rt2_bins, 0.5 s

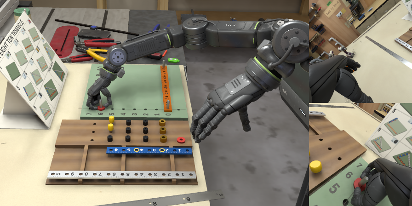R 665 -329 25, -16 24 -96, 98 11 -13, 13, tips 14 21 91, 14 56 92, 5 37 56, -8 35 49, -18 34 45. L 471 319 393, 0 0 -100, -100 0 0, 81, tips 13 10 103, 18 -89 104, 3 -90 105, -11 -90 102, -24 -88 86. Base. Camera 710 879 829, -16 -82 -54, -98 17 3

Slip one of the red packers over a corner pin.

0 128 128 128 128 128 128 201 128 123 129 128 133 129 128 128 128 128 128 128 128 128 128 128 128 128 128 128 128 0 128 128 128 128 128 128 128 128 128 128 128 128 128 128 128 128 128 128
